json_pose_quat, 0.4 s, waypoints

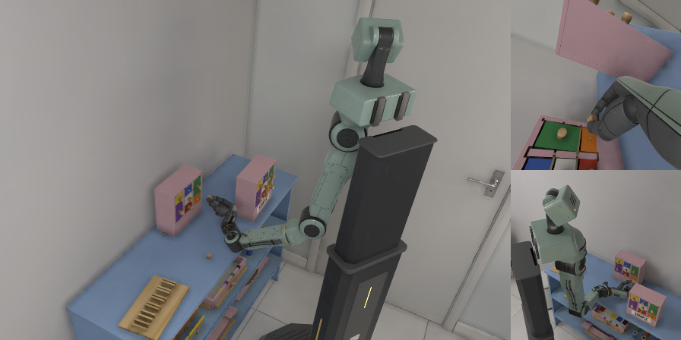R 572 229 101, 90 40 16, 43 -85 -30, 4, tips 20 40 148, 21 72 150, 8 54 75, -14 52 68. Base. Camera -850 931 1375, 69 -44 -57, -49 -87 8
{"arm": {"position": [0.572, 0.229, 0.101], "rotation": [0.268, -0.649, -0.034, -0.711], "gripper": 0.004, "thumb": [0.020, 0.040, 0.148], "index": [0.021, 0.072, 0.150], "middle": [0.008, 0.054, 0.075], "ring": [-0.014, 0.052, 0.068]}, "base": [0.000, 0.000, 0.000]}

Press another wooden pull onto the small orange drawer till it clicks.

{"arm": {"position": [0.576, 0.246, 0.091], "rotation": [0.217, -0.673, -0.161, -0.688], "gripper": 0.000, "thumb": [0.022, 0.054, 0.144], "index": [0.023, 0.059, 0.146], "middle": [0.008, 0.054, 0.076]}}
